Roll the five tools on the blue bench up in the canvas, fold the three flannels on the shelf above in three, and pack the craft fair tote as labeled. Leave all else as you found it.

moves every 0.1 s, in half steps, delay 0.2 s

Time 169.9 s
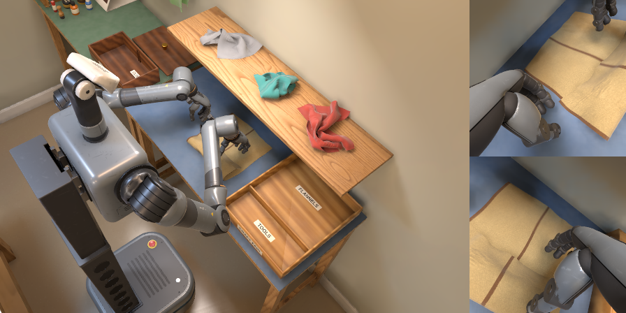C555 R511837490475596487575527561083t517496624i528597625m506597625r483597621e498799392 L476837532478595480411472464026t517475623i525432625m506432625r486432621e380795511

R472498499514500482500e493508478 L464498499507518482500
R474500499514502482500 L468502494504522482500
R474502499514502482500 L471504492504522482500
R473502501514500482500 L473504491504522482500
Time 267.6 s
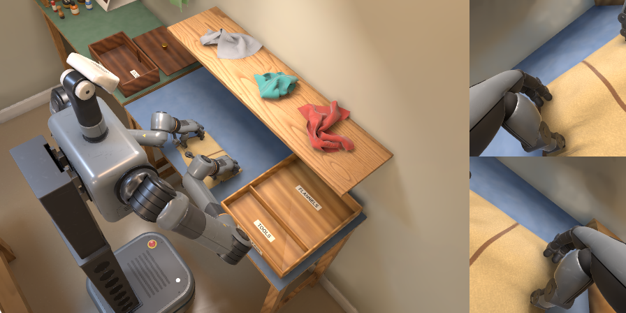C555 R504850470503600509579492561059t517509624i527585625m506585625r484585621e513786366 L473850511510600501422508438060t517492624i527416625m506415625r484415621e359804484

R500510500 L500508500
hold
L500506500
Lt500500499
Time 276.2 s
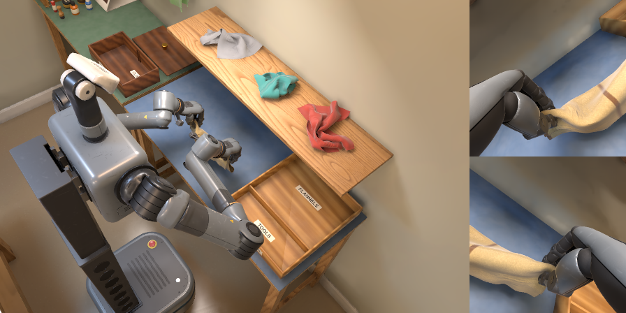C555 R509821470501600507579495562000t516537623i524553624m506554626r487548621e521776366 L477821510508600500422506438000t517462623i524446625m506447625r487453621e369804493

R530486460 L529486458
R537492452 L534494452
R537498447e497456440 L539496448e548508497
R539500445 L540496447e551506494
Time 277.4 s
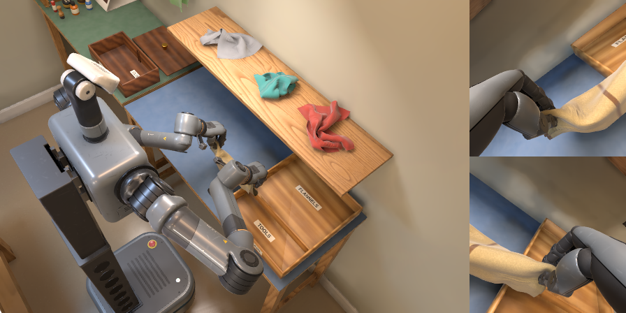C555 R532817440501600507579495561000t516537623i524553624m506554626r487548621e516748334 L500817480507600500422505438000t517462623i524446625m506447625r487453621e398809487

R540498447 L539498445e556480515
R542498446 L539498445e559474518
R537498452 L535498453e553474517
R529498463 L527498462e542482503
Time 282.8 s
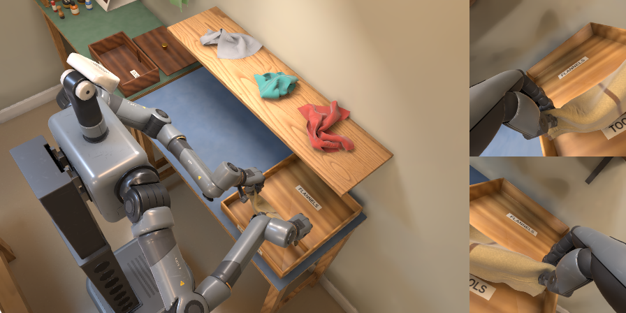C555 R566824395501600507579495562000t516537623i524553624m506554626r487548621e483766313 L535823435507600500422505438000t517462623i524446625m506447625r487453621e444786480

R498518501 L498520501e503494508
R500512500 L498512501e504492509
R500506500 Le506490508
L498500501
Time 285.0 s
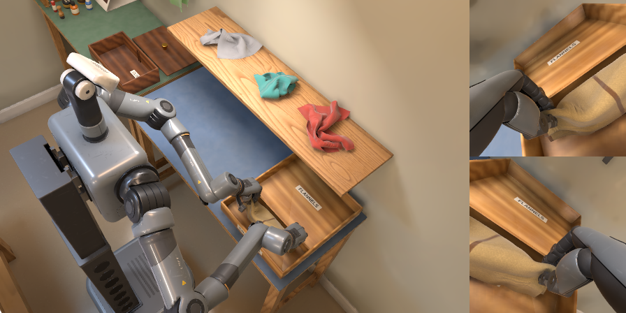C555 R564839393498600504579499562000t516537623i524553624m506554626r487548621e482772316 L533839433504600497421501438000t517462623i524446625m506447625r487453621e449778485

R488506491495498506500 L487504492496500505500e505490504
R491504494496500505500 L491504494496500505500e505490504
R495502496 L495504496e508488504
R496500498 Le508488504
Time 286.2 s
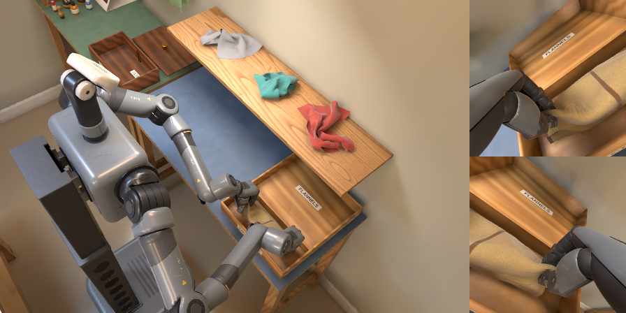C555 R561841391493600500578505562000t516537623i524552624m506554626r487548621e483770315 L530841431499600493422495438000t517462623i524446625m506447625r487453621e451775486

hold
R499502498498500501500 L496502498498500501500e504492502
R495504496497500502500 L493504498498500504500e505488504
R492506493496500505500 L492506496496500505500e507488502
R490508493495500506500 L491508494495500506500e506490501
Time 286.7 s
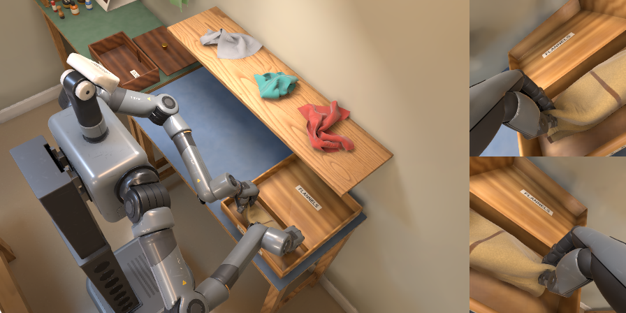C555 R561841391493600500578506562000t516537623i524552624m506554626r487548621e483770315 L530841431499600493422495438000t517462623i524446625m506447625r487453621e451774486

R490510493495500506500 L490510493495500506500e506490501
R491510494495500506500 L490510493495502506500e506490501
R492512493495500506500 L490512493495502506500e506490501
R492512493495500506500 L491514494495500506500e504492499
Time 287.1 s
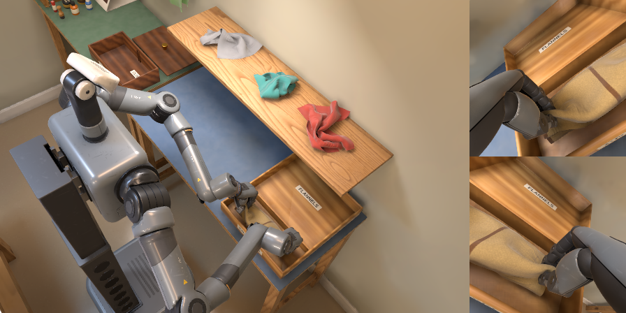C555 R559843390489599497578511562000t516537623i524552624m506554626r487548621e484769315 L528842430495599490422490438000t517462623i524446625m506447625r487453621e452772487

R492514493495498506500 L494514495495500506500e503498498
R494512495495498506500 L495512496495500506500
R495510496496500505500 L495510496496500505500
R495508496496500505500 L495508496496500505500
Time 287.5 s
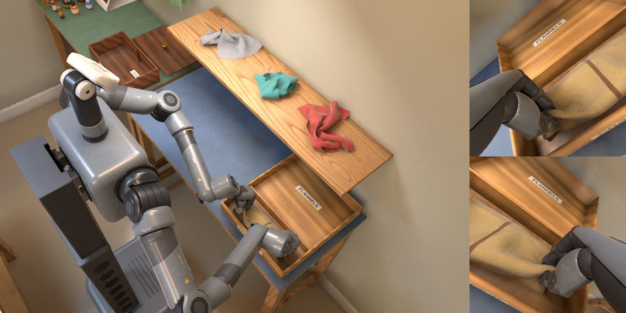C555 R557845388484599493577517562000t516537623i524552624m506554626r487548621e485768316 L526845428490599486422484440000t517462623i524446625m506447625r487453621e453770487

R496506498 L496506498
hold
hold
hold
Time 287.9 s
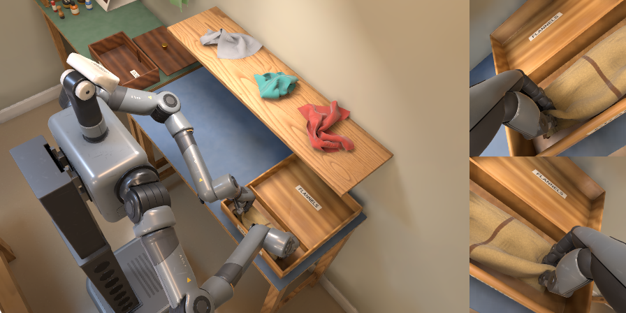C555 R556847387481598491576521561000t516537623i524552624m506554626r487548621e486768316 L525847427487598484423480440000t517462623i524446625m506447625r487453621e453771486

hold
Rt505530486i499483492m500488494r500502501 Lt504470485i498519491m500510494r500498500
Rt502513495i500497498m500500498r499511501 Lt501487495i500504497m500499498r499492500
R501500502t501492500i501514500m500512499r498521501 Lt500509500i501486500m500485500r498482501
Rt501485501i502519501m500518500r498521500 L501498502t500517500i502484500m500486499r498481500
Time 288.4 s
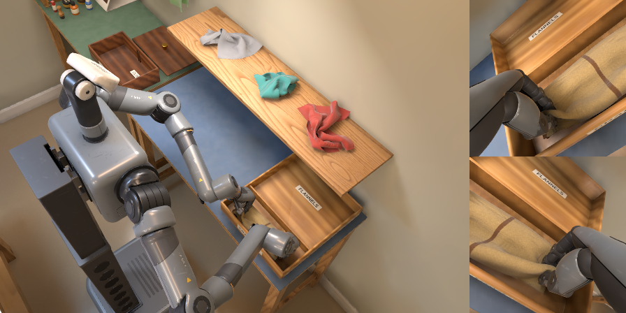C555 R556847387481598491576521561000t516536623i524552624m506554626r487548621e486768316 L525847427487598484423480440000t517462623i524446625m506447625r487452621e453771486

R501498502t501481501i502520500m500516499 L502498503502500499500t500520501i502482500m500484499r499487500
R501498502502500499500t500488501i501511500m500509500r499507499 Lt500513501i501490500m500491500r499491499
Rt500496500i500503500m500502500 L501498502t500504500i500497500m500496500r499494500
R501498502
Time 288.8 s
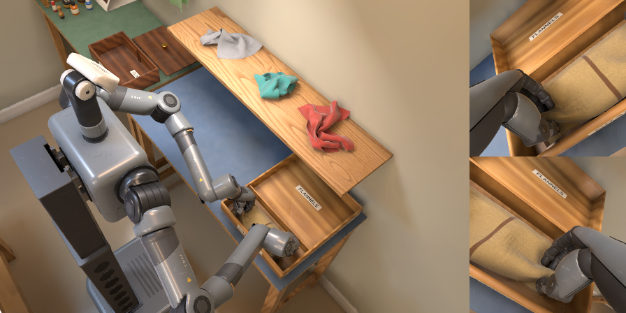C555 R556847388481598491576521561032t517522624i526572625m506571624r485571621e486768316 L525847428487598484423480440031t517478623i526429625m506430624r486433621e453771486

R501496502t500501500 L501496502t500499500
R501494502500500497500i500499500 L503496500502500499500
R501492502 L501492502
R501488502 L500488500500500497500
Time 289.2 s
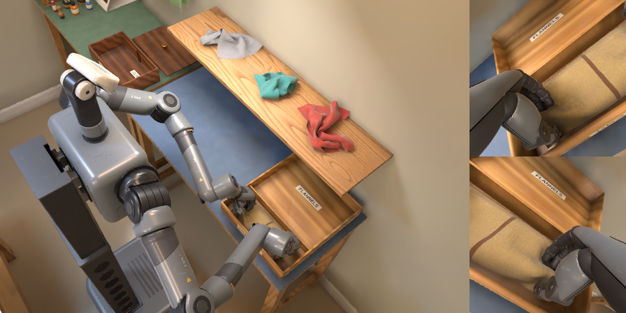C555 R557847388482598491576520561035t517521624i526573625m506572625r485573621e486768316 L525846428488598484423481440035t517479623i526428625m506428624r485428621e453771486

R501482502502500499500 L501482502500500497500
R501480502503500498500 L501480502503500498500
R500478500502500496500 L500478500503500498500
R500476500 L500476500
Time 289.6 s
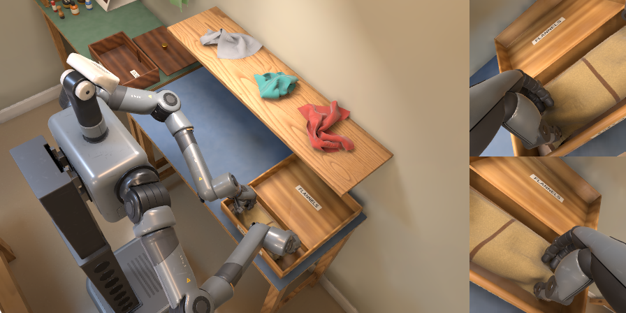C555 R557844388483598492577518562034t517521624i526572625m506572625r485573621e486768316 L526844428489598485422482440034t517479623i526428625m506428624r485428621e453770487

R501470502503500498500 L498472501500500497500
R501466502503500498500 L500468503502500496500e506484508
R500464500 L501464502503500498500e508480507
R498462501502500496500 L500462500503500498500e506482505
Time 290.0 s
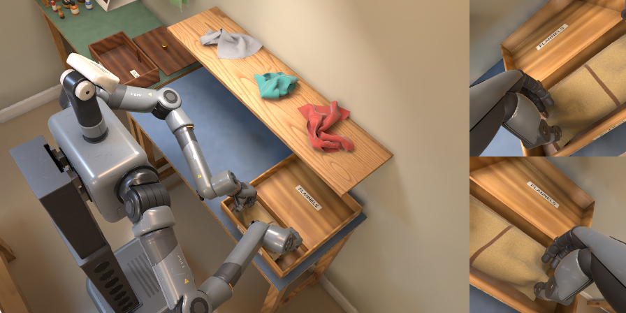C555 R558838388485599494577515562034t517521624i526572625m506572625r485573621e485764314 L526838429491599487422485439034t517479623i526428625m506428624r485428621e454768489

R500460500 L499460498503500498500e503484508
R500458500503502498500 L500458500e503484508
R500462500 L501462502500500497500e503486508
R498470501502500499500 L501470502500500497500
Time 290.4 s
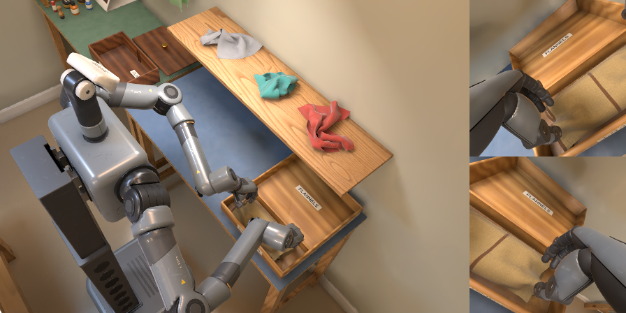C555 R558831389488599495577513562034t517521624i526572625m506572625r485573621e484762312 L526831429493599489422488439034t517479623i526428625m506428624r485428621e455765490

R501480502 L500480500502500499500
R500490500
L500498500
L500498500
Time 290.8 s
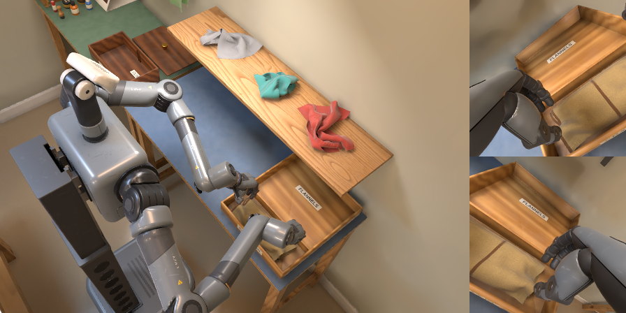C555 R558824389488599497578511562034t517521624i526572625m506572625r485573621e483760311 L526824429495599490422489439034t517479623i526428625m506428624r485428621e455762491

hold
hold
R498498507500500497500t500498500i500502500m500503500r500502500 L494498512502500499500t500503500i500496500m500497500r500497500
R498494514t500492500i501508500m500508500r499508500 L488494524t500508500i501491500m500491500r499491500
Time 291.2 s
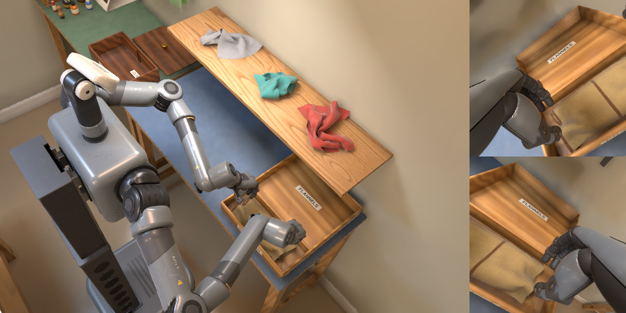C555 R558824389488599497578511562034t517521624i526572625m506572625r485573621e483760311 L526824429495599490422489439034t517479623i526428625m506428624r485428621e455762491

R496490521500500497500t500487500i501513500m500513500r499513500 L481492537502500499500t500514500i501486500m500486500r499487500
R493488528502500496500t500485500i501515500m500515500r499515500 L478488547502500499500t500515500i501486500m500486500r499486500
R491486532 L475488554503500498500e477488550
R491486532503500498500 L474486555503500498500e476484551
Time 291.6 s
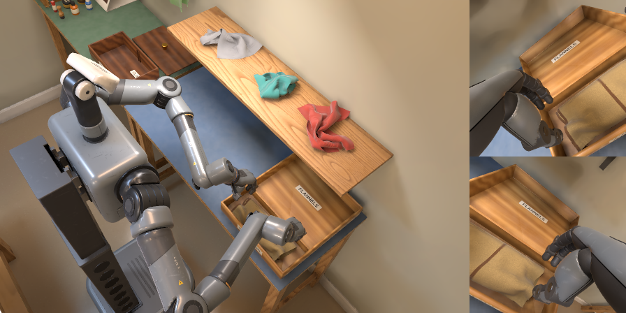C555 R557823391490599497578510562048t517515624i526579625m506580625r484580621e483760311 L524823433496599491421491439050t517486624i527420625m506419624r484420621e453762496

R493488530502500496500 L474488552503498498500
R491490532502500496500t500499500 L473490553
R486492538 L469494559502500499500
R478494547502500496500 L466494564503500498500
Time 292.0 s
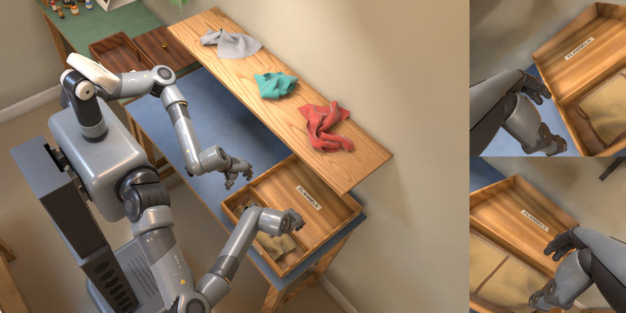C555 R556820398493600499578507562069t517504624i527589625m506590625r484590621e485762313 L519820445498600493422494438069t517496624i527411625m506411624r484411621e448760507

R473496553 L461498567e451488552
R471498555502500496500 L458500570503500498500e447482553
R470500556 L458500570
R467502555500500497500 L458500570503500500500
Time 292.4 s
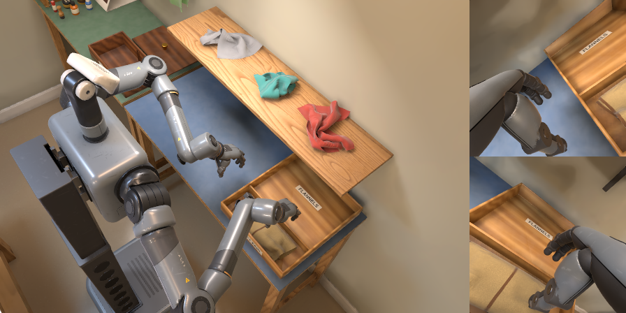C555 R552819407495600499578504562069t517504624i527589625m506590625r484590621e488765315 L512819458500600495422496438069t517497624i527411625m506411624r484411621e438758518

R468500557502500496500 L458500570503500500500
R468500557 L456502571503500498500e432480539
R470498556503500498500 L458502570e431478535
R470498556502500496500 L458500570503500500500e429476532
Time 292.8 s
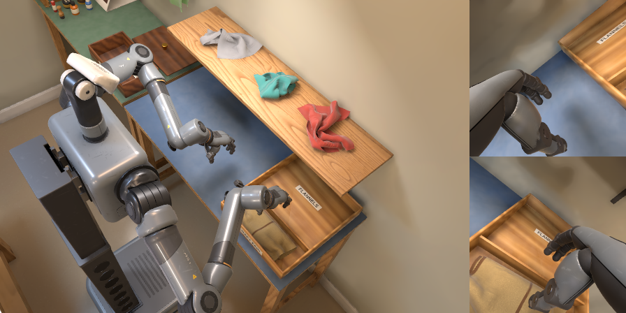C555 R545819419498600500579502562069t517504624i527589625m506590625r484590621e491771320 L503819474501600497421499438069t517497624i527411625m506411624r484411621e425755528

R470500556 L458500570503500500500e429474526
R470500556500500497500 L459500569503500498500
R470502553 L460502566
R471500552502500496500 L461500565502500499500
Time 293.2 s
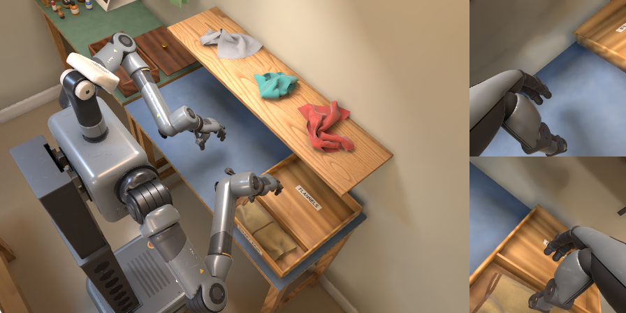C555 R538819433500600501579499562069t517504624i527589625m506590625r484590621e497780330 L492819491502600499421501438069t517497624i527411625m506411624r484411621e405748537

R471500552 L460500566503500498500
R470500553 L460500566e434468502
R472500549502500499500 L463502561503498500500
R479500539502500496500 L473500551
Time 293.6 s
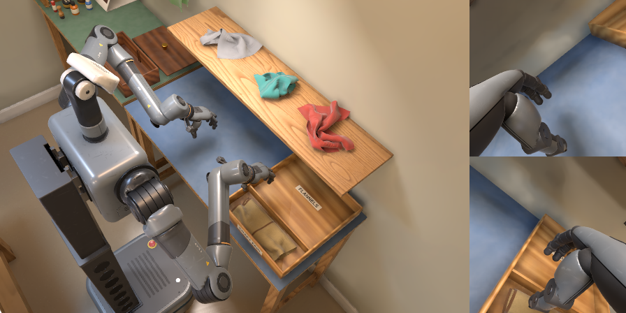C555 R533819443502600502579497562069t517504624i527589625m506590625r484590621e499785338 L485819503504600501421504438069t517497624i527411625m506411624r484411621e393745538

R485502524 L481502532502500499500
R494500512 L489498516
R498500504 L496498505
L500500500
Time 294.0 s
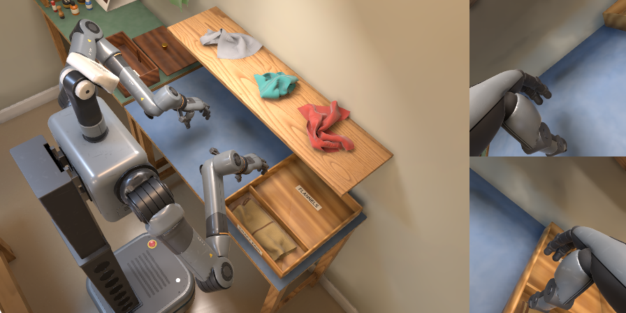C555 R528819451504600503579495561069t517504624i527589625m506590625r484590621e500790346 L478819514504600503422505438069t517497624i527411625m506411624r484410621e382740538

hold
hold
L500500500
B500500504
B500500511
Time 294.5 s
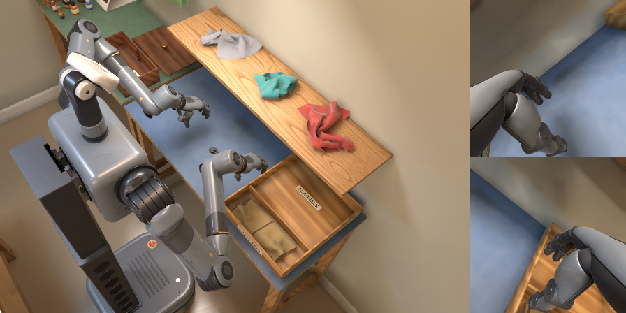C555 R528819452504600503579495562069t517504624i527589625m506590625r484590621e500790346 L478819515505600503422506438069t517497624i527411625m506411624r484410621e381740538

B500500521
L498500501 B500500529
B500500536
B500500543
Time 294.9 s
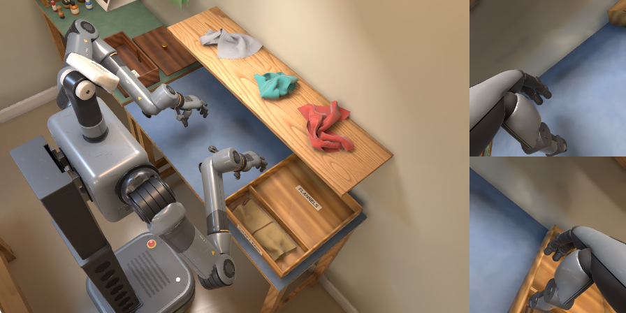C555 R527819455504600503577495564069t517504624i527589625m506590625r484590621e502790349 L475819516504600503423505436069t517497624i527411625m506411624r484410621e378740537

R498500501 L498500501 B500500550
B500500556
R498500501500498500500 B500500562
B500500567
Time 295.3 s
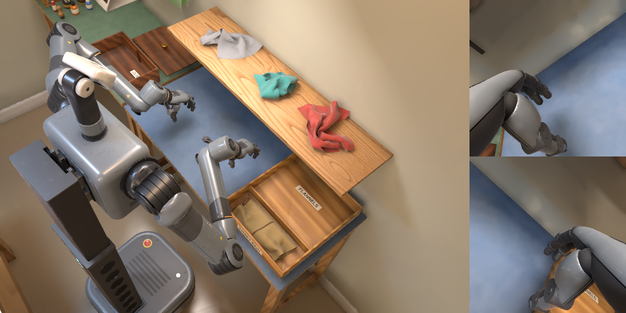C555 R520819469504600504568495573069t517504624i527589625m506590625r484590621e509790361 L461819524504600504432505427069t517497624i527411625m506411624r484410621e362740532

L497500500 B500500572
B500500576
B500500580
B500500582
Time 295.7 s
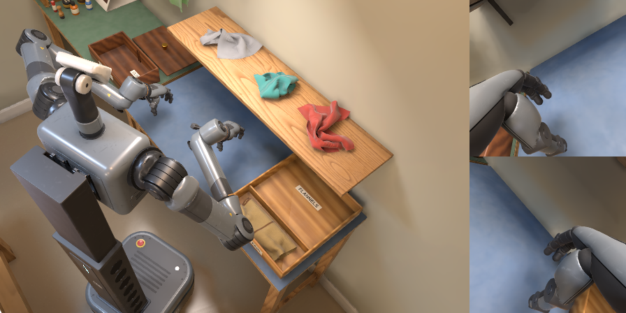C555 R504819493503600504550495587069t517504624i527589625m506590625r484590621e518790388 L434819533503600505450505414069t517497624i527411625m506411624r484410621e332740517

B500500584
R498498501 B500500585
B500500586
B500500585
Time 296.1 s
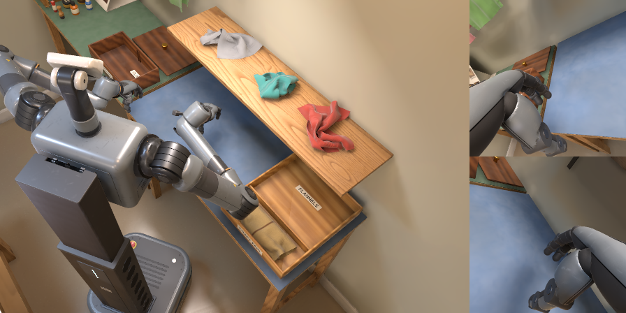C555 R484819511502600505530495595069t517504624i527589625m506590625r484590621e520790408 L407819536502600505469505405069t517497624i527411625m506411624r484410621e314740501

B500500583
B500500581
R502500499 B500500579
B500500575
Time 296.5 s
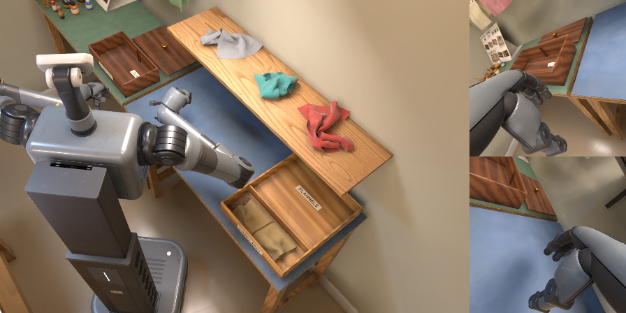C555 R456819527500600505506495600069t517504624i527589625m506590625r484590621e517790436 L376819531501600505494505400069t517497624i527411625m506411624r484410621e294740474

B500500571
B500500565
B500500560
B500500553
